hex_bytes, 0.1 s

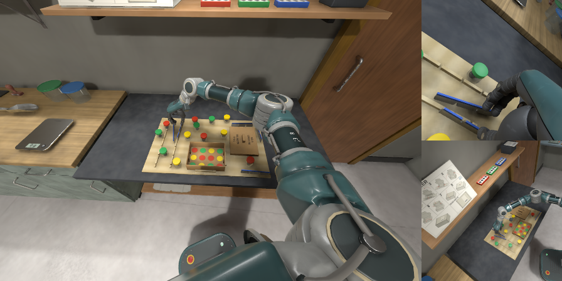R -169 516 521, 1 100 0, -100 1 10, 21, tips 15 29 125, 24 65 125, 6 65 125, -10 40 66, -22 39 60. Base. Head -21 52. Camera 608, 0 79 61, 100 0 0

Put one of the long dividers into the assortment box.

7F7807861800800800C82800800800800800800800800800800800800800800800800800800800800
